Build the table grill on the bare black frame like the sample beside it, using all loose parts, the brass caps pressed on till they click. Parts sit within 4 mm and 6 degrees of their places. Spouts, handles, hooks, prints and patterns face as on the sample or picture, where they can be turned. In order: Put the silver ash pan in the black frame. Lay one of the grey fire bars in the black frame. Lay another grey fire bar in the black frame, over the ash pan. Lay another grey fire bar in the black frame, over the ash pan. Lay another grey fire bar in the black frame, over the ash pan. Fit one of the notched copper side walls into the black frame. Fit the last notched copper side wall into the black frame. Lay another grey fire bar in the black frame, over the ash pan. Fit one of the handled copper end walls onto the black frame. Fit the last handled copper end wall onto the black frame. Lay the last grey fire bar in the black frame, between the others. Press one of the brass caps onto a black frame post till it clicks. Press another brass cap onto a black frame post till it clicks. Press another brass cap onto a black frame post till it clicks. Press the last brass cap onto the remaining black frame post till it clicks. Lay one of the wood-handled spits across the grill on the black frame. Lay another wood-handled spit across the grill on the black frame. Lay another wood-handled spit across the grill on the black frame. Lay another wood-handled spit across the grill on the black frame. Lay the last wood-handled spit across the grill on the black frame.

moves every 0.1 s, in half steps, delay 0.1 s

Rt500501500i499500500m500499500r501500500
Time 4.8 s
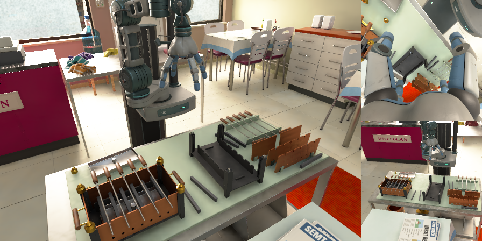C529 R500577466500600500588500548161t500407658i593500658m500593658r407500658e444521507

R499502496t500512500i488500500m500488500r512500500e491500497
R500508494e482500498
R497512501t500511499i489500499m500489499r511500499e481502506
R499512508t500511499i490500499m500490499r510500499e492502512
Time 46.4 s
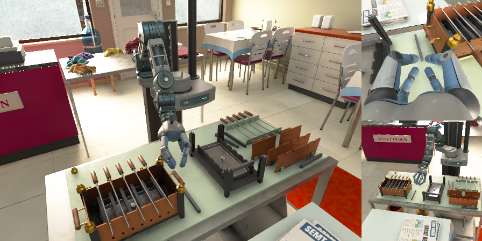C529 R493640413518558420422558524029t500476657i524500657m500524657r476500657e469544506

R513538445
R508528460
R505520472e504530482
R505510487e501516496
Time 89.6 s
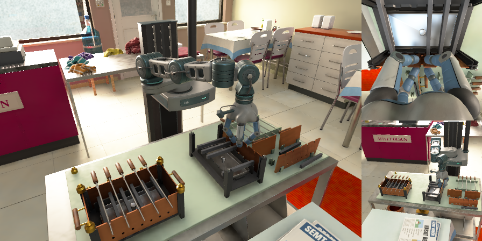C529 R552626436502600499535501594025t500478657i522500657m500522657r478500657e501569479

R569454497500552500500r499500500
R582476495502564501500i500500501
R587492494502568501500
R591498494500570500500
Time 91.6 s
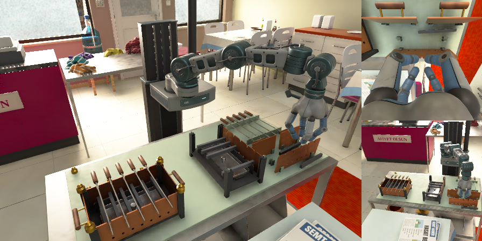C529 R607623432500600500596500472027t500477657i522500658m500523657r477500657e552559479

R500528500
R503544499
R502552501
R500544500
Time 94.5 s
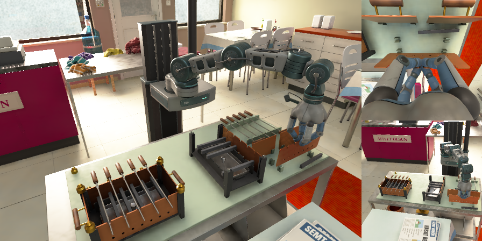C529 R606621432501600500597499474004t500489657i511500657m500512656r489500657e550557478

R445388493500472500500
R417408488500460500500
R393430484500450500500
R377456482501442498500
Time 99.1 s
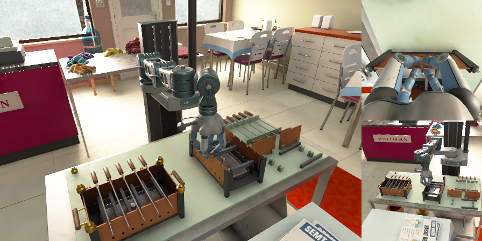C529 R519629420502600499532500595023t500479657i520500657m500521657r480500657e481573471

R500496500
R502482501r501500501
R510466501t500496500i504500500m500504500r496500500
R542456506500498500500r496500500
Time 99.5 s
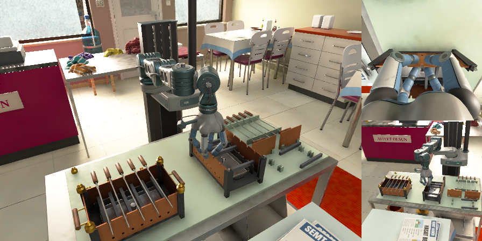C529 R521624421502600499533500595029t500476657i524500657m500523657r476500657e482570471

R577454510
R606470512499498502500
R620488514499498502500
R626500515499496502500
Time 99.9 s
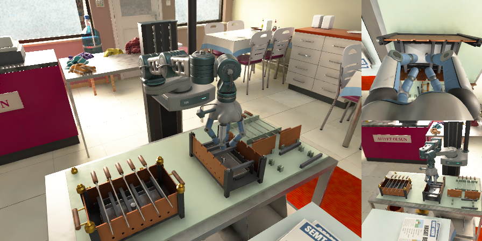C529 R540619423502600500531500595033t500474657i526500657m500526657r474500657e496563470

R628500515
R628500517500498500500
R628498517500498500500
R626498515
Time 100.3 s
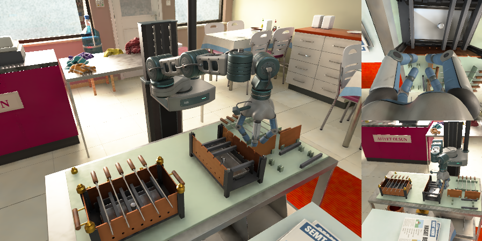C529 R568619426501600501529499596033t500474657i526500657m500526657r474500657e516562468

R626500515498496499500
R626500515
R628500515497498501500
R629508513497498501500
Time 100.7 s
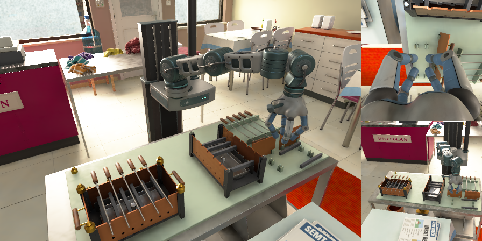C529 R598619430500600501527499596033t500474657i526500657m500526657r474500657e540562470

R623520513
R596544510498498499500
R568566507
R537566498
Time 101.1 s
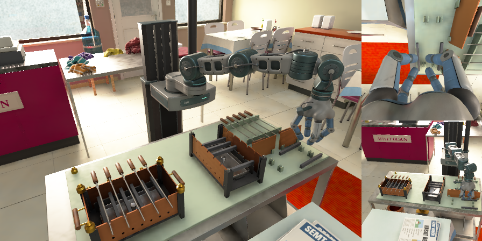C529 R616628433500600501526499597033t500474657i526500657m500526657r474500657e561570478

R515552495
R502528494
R501512498
hold
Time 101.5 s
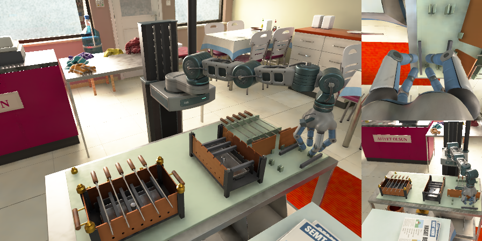C529 R618635432500600500526500597033t500474657i526500657m500526657r474500657e564578478

hold
hold
R501514498500498500500
R504532495500496500500
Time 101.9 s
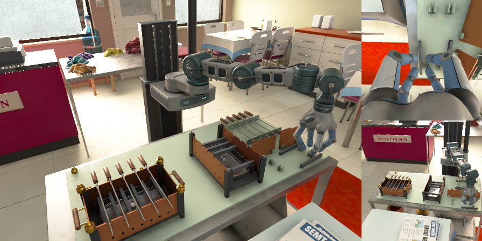C529 R618638432500600500525500597033t500474657i526500657m500526657r474500657e564580478

R506552496500496500500
R503560497
R499552497e507540509
R500534500e501518503
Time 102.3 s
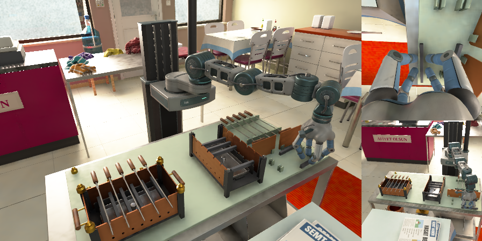C529 R618648432500600501524499597033t500474657i526500657m500526657r474500657e566588481

R502514501e499508502
Re499506502
R500500500
Rt500504500i496500500m500495500r505500500
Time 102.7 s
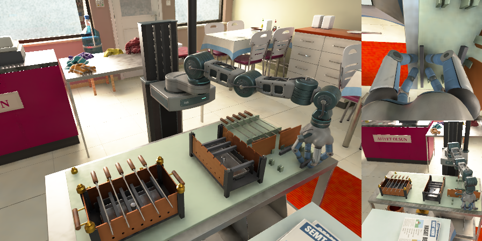C529 R619650432500600500524500597033t500474657i526500657m500526657r474500657e566589481

hold
Rt500504500r505500500
Rt500504500i496500500m500495500r505500500
Rt500504500m500495500r505500500
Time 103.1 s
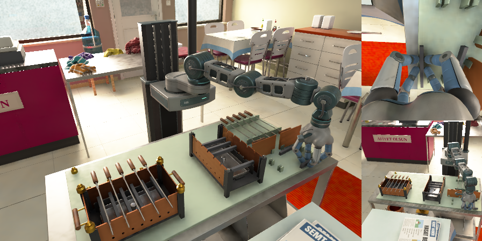C529 R619650432500600500524500597023t500479657i522500657m500521657r480500657e566589481

Rt500504500i496500500m500495500r505500500
Rt500504500i496500500m500500499r502500500
Rt500499501m500501500r499500500
Rt500505497i492500496m500489495r511500495
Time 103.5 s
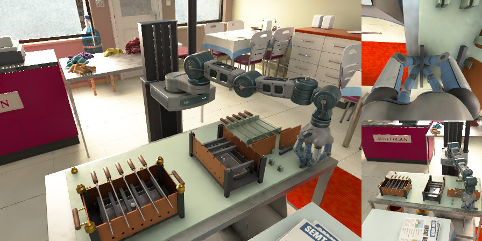C529 R619650432500600500524500597019t500482658i519500658m500520658r481500658e566589481

Rt500511493i483500490m500478489r521500488
Rt500517490i476500485m500472484r528500483
Rm500474485r526500484
Rm500475485
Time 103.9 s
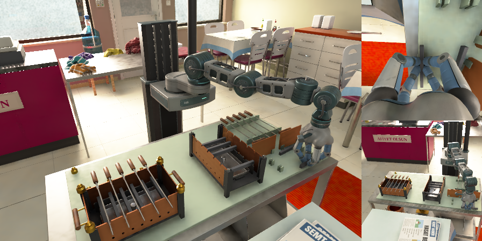C529 R619650432500600500524500597013t500484655i516500656m500516657r484500657e566589481

R500500500t500514493
hold
R500496500
R500482500e499484496
R498460499
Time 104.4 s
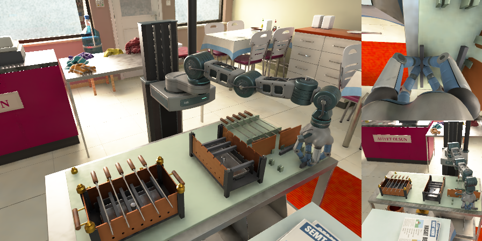C529 R619650432500600500524500597013t500484656i516500656m500516657r484500657e566588481

R488426498
R476398496
R451390489e441348486
R427398485500502500500e423312490
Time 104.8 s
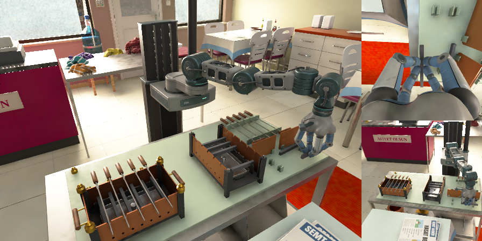C529 R616633431500600500524500597013t500484656i516500656m500516657r484500657e561575478

R391410483500504500500e399338492
R376436480500504500500
R376472473502504501500
R375488475502504501500
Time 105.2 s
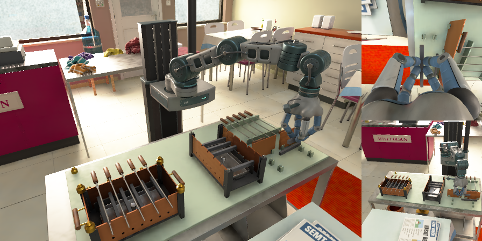C529 R590617425500600499527501596013t500484656i516500656m500516657r484500657e538549477

R371496476502504501500
R371498474502504501500
R372500472502504501500
R373498475500504500500
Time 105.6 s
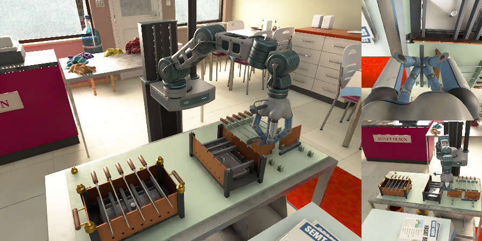C529 R566617421500600500529500596013t500484656i516500656m500516657r484500657e518541476

R380498475500504500500e420484499
R393500478500504500500
R421504483
R450506491502502501500
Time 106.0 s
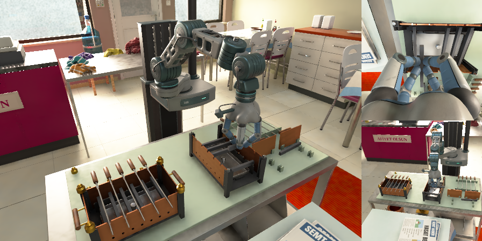C529 R541617415500600499532500595013t500484656i516500656m500516657r484500657e503537476

R476506496
R492504497
hold
hold
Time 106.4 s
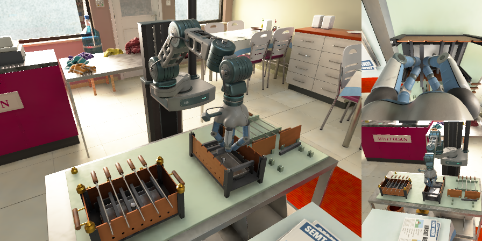C529 R537618415500600500532500595013t500484656i516500656m500516657r484500657e502538476

hold
R500514500
R500532500
R499552502
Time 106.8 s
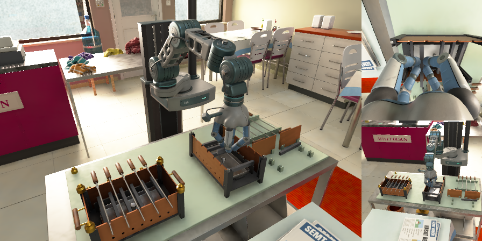C529 R537621415500600500532500595013t500484656i516500656m500516657r484500657e502539475

R499562502
R500554500
R500538500
R500524500498500499500
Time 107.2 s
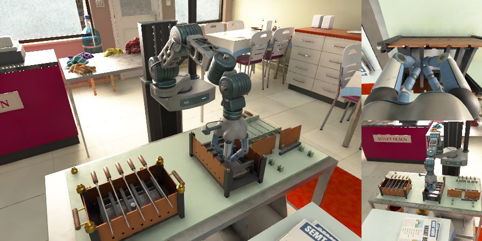C529 R537632415500600500532500595013t500484656i516500656m500516657r484500657e503542473

R500518500
R500510500
Rt500513493i478501486m499475485r525501484
hold
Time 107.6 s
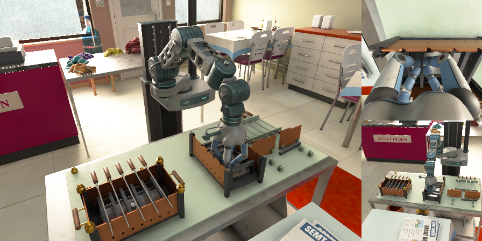C529 R537636415500600500532500595013t500484656i516500656m500516657r484500657e504543472

Ri478501486m499475485r525501484
Rt500510495i483501490m499481489r519501489
Rt500503498i494500497m500493497r507500497
Rt500499500i501500500m500501500r499500500
R500500500t500497500i503500500m500503500r497500500
Rt500496500i504500500m500504500r496500500
hold
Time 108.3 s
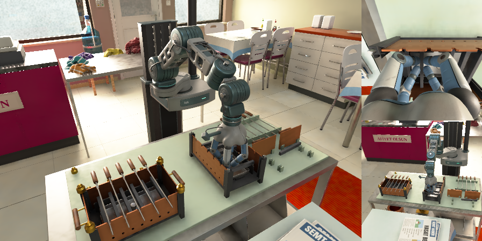C529 R537636415500600500532500595019t500481656i519500656m500519657r481500657e503543473

hold
Rm500502500r498500500
R500496500t500499501i501500501m500502500r497500500
R502480501t500498501i502500501m500502500
R505460504t500498501i502500501m500502500
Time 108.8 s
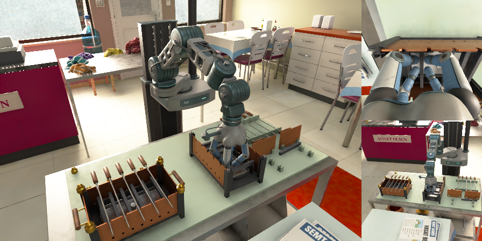C529 R537634415500600500532500595025t500478657i522500657m500522657r477500657e503542473

R523432519
R545414535r499500500
R576430556500498500500t500499500i501500500e525476536
R598462572502496501500
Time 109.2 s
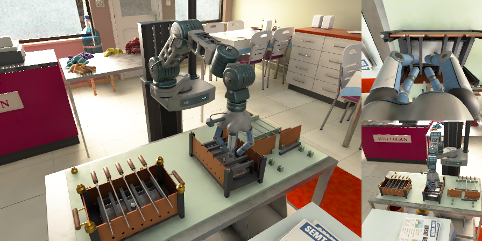C529 R544620420500600499532501595028t500477657i523500657m500524657r476500657e506536479

R606486579502496501500
R609498581500496500500
R604502577500496500500t500504499i493500498m500494498r507500498
R592506570t500502500i498500500m500498500r502500500
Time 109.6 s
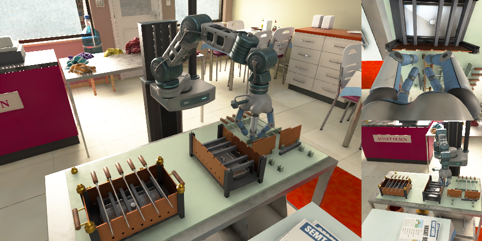C529 R567617437500600499529501596029t500476657i524500657m500524657r476500657e518534486

R562520547t500505498i491500497m500491497r509500497
R532530524t500499501i502500501m500502501r498500501
R510524508501498498500t500499501m500502501
R501512503m500504502r496500502
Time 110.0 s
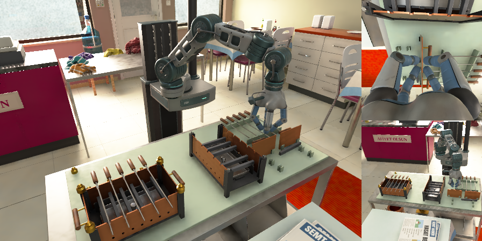C529 R578622445500600500529500596021t500479657i519500656m500519656r481500656e523536488

hold
hold
R501500498
hold
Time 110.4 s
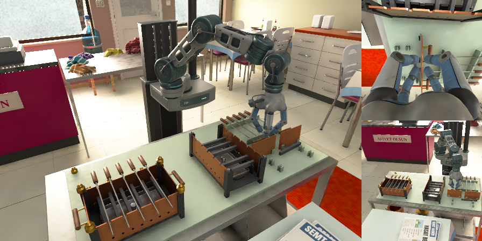C529 R578623446500600500528500596025t500478657i522500657m500522657r478500658e523536488

R500502500
R500514500
R499528502
R499542502
R499552502
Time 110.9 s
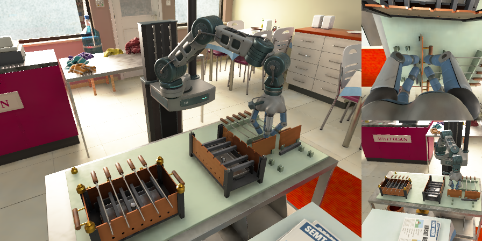C529 R578627446500600500528500596025t500478657i522500657m500522657r478500658e524537487

R498544499
R498530499
R500514500500500500500e501512496
hold
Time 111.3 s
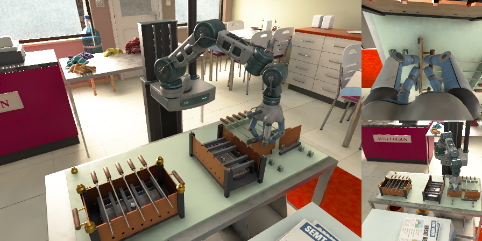C529 R578635446500600500528500596025t500478657i522500657m500522657r478500658e526540486

hold
Rt500505500i496500500m500495500r505500500
hold
Rt500505500i495500500m500495500r506500500
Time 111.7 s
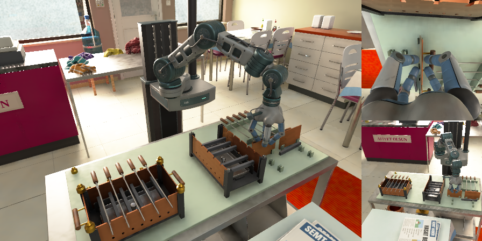C529 R578635446500600500528500596020t500481658i520500657m500520658r480500658e525541486

Rt500505500i495500500m500495500r506500500
Rt500505500i495500500m500495500r506500500
Rt500505500i495500500m500495500r506500500
Rt500501500i495500500m500499500r503500500
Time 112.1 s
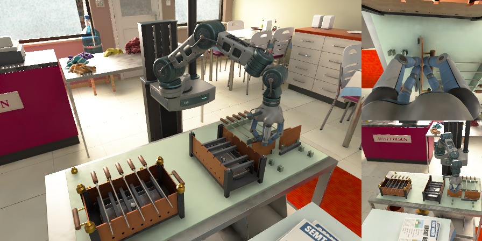C529 R578635446500600500528500596009t500486658i515500657m500515658r486500658e525541486

Rt500504498i495500498m500494497r506500497
Rt500509494i487500492m500485491r515500491
Rt500515491i479500486m500477486r523500485
Rt500515491i478500485m500477485r524500484
Ri479500486m500478486r523500485
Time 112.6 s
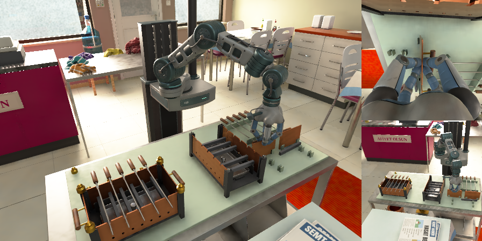C529 R578635446500600500528500596004t500489656i512500656m500512657r489500657e525541486

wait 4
R500496500
hold
hold
Rt500511494i483500489m500482489r519500488
Rt500509496i486500492m500485492r516500491
R499496502
R499482502
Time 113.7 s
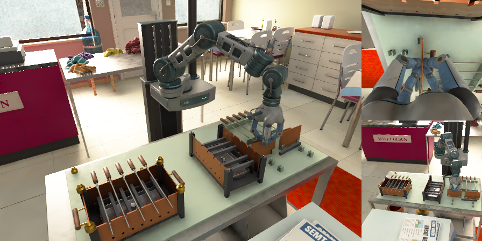C529 R578635446500600500528500596004t500489657i512500656m500512657r489500657e525541486

R498464499t500509495
R498434499
R496406501r516500490
R479390505t500510494i483500489m500482489r518500488
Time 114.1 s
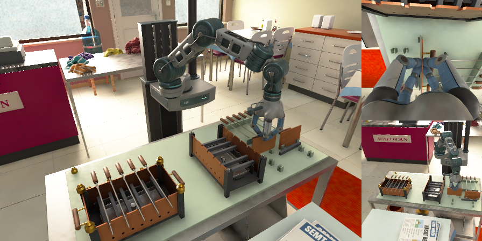C529 R578625446500600500528500596004t500489657i512500657m500512657r489500657e523535488

R457392508501502503500t500512493i481500488m500480488r521500487
R428412511503502503500t500513492i479500486m500478486r523500485
R406438516506502502500
R389466520506502502500t500513493i479500487
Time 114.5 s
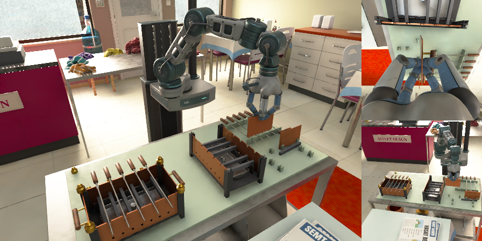C529 R567605448500600501529500596004t500489656i512500656m500512657r489500657e510526494

R380486522506504502500
R380496522505504504500
R383498520505502504500
R392500519505502504500
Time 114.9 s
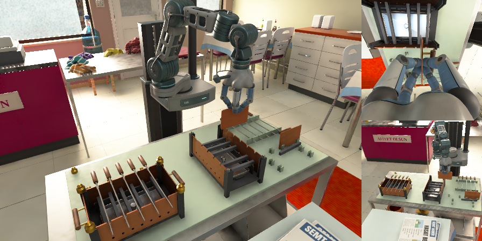C529 R542602452498600504531497595004t500489656i512500656m500512657r489500657e491520501

R405500518
R430502513504502501500
R454506509
R480506503
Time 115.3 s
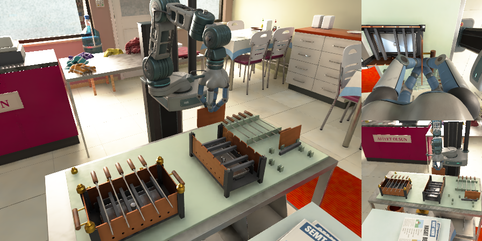C529 R523602456498600506533495594004t500489656i512500656m500512657r489500657e481518507

R496504501
hold
hold
hold
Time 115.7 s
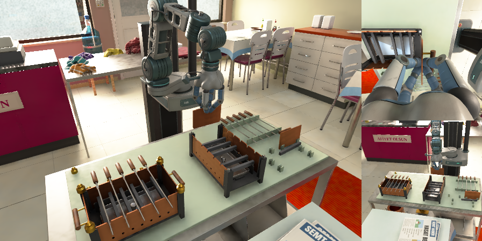C529 R522603456497600506533495594004t500489656i512500656m500512657r489500657e481518507

R500498500
hold
R500500500
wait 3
R498510499498500499500
R498522499496500499500
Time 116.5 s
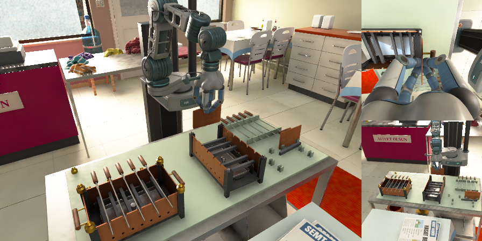C529 R522604456497600506533495594004t500489656i512500656m500512657r489500657e481518507

R497526501e494510498
R500524500e498510495
R498524499
R500528500
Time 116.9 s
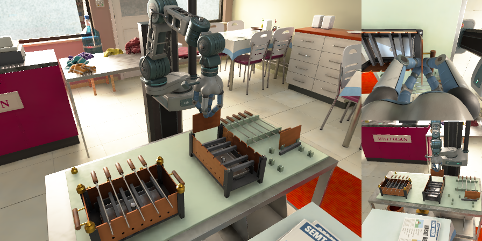C529 R521609456498600505533496594004t500489656i512500656m500512657r489500657e481520506

R497546501
R498562499
R500564500
R500556500
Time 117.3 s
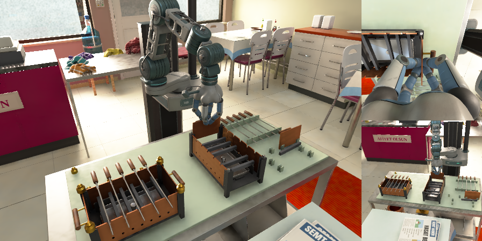C529 R522620456497600505533496594004t500489656i512500656m500512656r489500657e484522502

R497540501
R500524500
R500510500
hold
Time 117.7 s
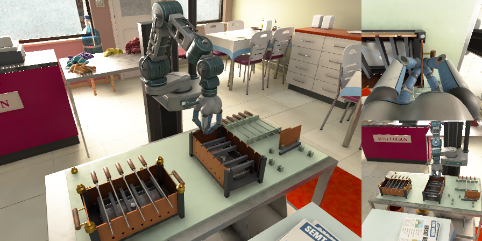C529 R522628456498600505533496594004t500489656i512500656m500512656r489500657e486523500

hold
R500500500t500509495i484500490m500483490r518500489
Rt500503498i494500497m500494497r506500497
Rt500499500i501500500m500501500r499500500
Rt500497500i503500500m500503500r497500500
Rt500495500i505500500m500505500r495500500
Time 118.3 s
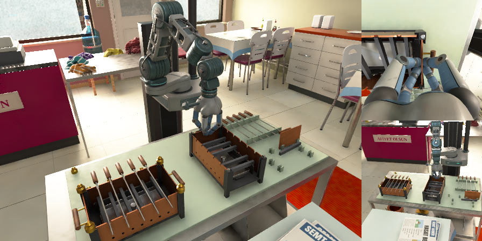C529 R522628456498600505533496594008t500487657i514500657m500514657r487500657e486523500

Rt500492500i508500500m500507500r492500500
Rt500493501i508500500m500507500r492500500
Rt500496501i504500501m500504500r495500500
R500498500r498500500
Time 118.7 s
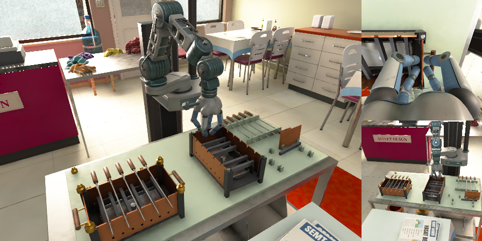C529 R522628456498600505533496594023t500479657i522500657m500521657r479500657e486523500

R502484501
R509466499t500499500m500501500
R538450501
R571446504498498499500
